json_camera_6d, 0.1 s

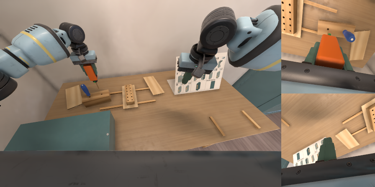R 196 -57 415, 3 51 86, -99 -13 11, 0. L -294 -125 560, -2 64 77, -98 16 -15, 42. Base. Head 0 50. Camera 618, 0 -64 -77
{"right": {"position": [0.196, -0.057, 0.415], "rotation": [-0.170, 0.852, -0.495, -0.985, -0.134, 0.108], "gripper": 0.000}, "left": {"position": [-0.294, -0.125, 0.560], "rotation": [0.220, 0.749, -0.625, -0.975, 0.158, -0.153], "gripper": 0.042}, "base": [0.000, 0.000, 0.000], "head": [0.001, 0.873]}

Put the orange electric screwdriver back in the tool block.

{"right": {"position": [0.196, -0.057, 0.415], "rotation": [-0.170, 0.852, -0.495, -0.985, -0.134, 0.108], "gripper": 0.000}, "left": {"position": [-0.294, -0.125, 0.560], "rotation": [0.219, 0.750, -0.624, -0.976, 0.158, -0.153], "gripper": 0.032}, "base": [0.000, 0.000, 0.000], "head": [0.001, 0.873]}
